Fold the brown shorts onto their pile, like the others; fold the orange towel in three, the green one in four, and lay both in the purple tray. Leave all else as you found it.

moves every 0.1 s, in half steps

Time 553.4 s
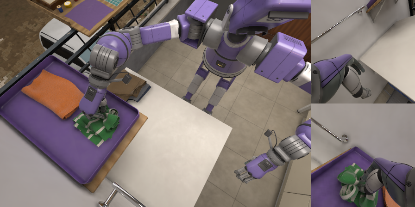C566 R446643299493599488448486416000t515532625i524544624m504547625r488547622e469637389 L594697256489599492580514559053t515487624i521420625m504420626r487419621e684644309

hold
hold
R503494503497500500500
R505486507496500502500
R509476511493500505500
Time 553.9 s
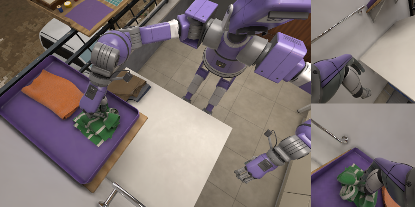C566 R447641300492599486448484416000t515532625i524544624m504547625r488547622e469637390 L594697256489599492580514559053t515487624i521420625m504420626r487419621e684644309

R509466514492500506500
R508456512488500508500
R506450508485500508500
R503448503482500511500
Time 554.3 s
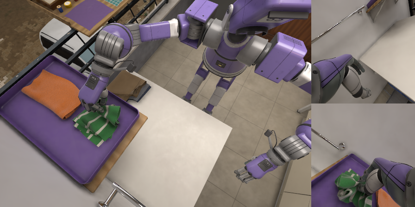C566 R448632302486596477449473418000t515532625i524544624m504547625r488547622e468636393 L594697256489599492580514559053t515487624i521420625m504419626r487419621e684644309

R500448497481500512500
R495450493481500512500
R494450492481500512500
R492452490481500512500e499492510
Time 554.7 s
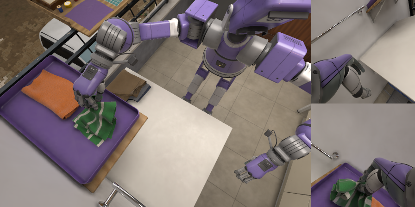C566 R447621300477590464453457423000t515532625i524544624m504547625r488547622e468635394 L594697256489599492580514559053t515487624i521420625m504419626r487419621e684644309

R492452488479500511500
R491452486479500511500
R489454485481500512500
R488456484482500511500
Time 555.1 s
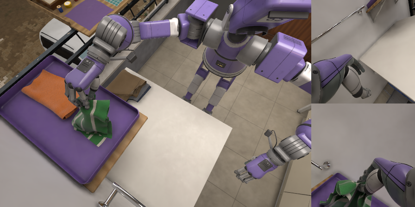C566 R445610296470582451457443430000t515532625i524544624m504547625r488547622e468634394 L594697256489599492580514559053t515487624i521420625m504419626r487419621e684644309

R486456479482500511500
R486456477482500511500
R483460477482500511500
R483462474481500512500
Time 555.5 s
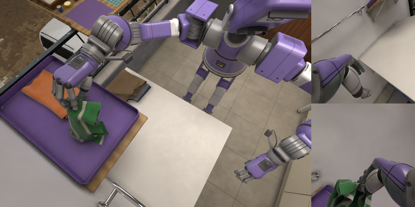C566 R441601291464573441462431438000t515532625i524544624m504547625r488547622e469633391 L594697256489599492580514559053t515487624i521420625m504419626r487419621e684644309

R482464473481500512500
R479466470482500511500
R477468469482500511500
R477470466484502512500
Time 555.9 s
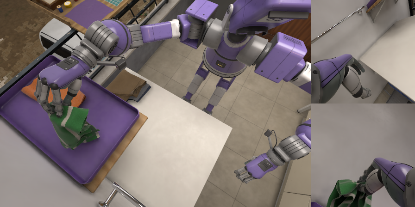C566 R436593284459562433468421448000t515532625i524544624m504547625r488547622e471632386 L594697256489599492580514559053t515487624i521420625m504419626r487419621e684644309

R477474466485502511500
R475478462483500509500
R474484460483500509500
R471494458485500511500
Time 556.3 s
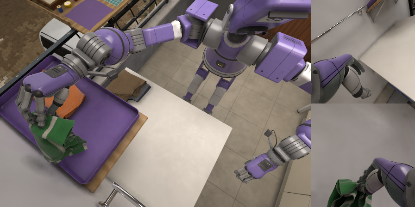C566 R431589276455551427473414457000t515532625i524544624m504547625r488547622e474632379 L594697256489599492580514559053t515487624i521420625m504419626r487419621e684644309

R471500458486500509500
R474506460488500508500
R480508468489500506500
R483510477
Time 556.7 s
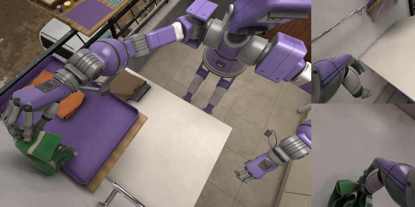C566 R426590268453543423478410464000t515532625i524544624m504547625r488547622e477632373 L594697256489599492580514559053t515487624i521420625m504419626r487419621e684644309

R488508484494502503500
hold
hold
hold
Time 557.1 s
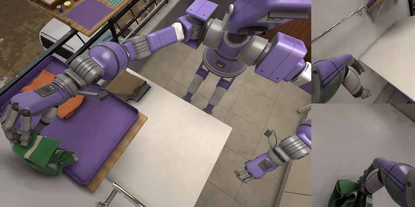C566 R425590266452541423478409465000t515532625i524544624m504547625r488547622e479632370 L594697256489599492580514559053t515487624i521420625m504420626r487419621e684644309

hold
hold
R499500499
hold
